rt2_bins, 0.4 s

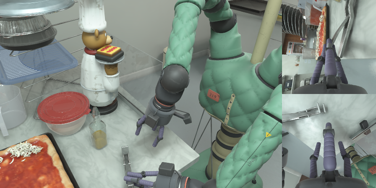R 627 51 90, 15 -23 -96, -9 -97 22, 66. L 760 139 57, 56 -80 -20, -66 -28 -70, 11. Camera 973 503 639, -47 -68 -56, -83 56 1

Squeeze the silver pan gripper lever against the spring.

0 127 129 128 128 128 126 90 93 122 123 128 128 103 165
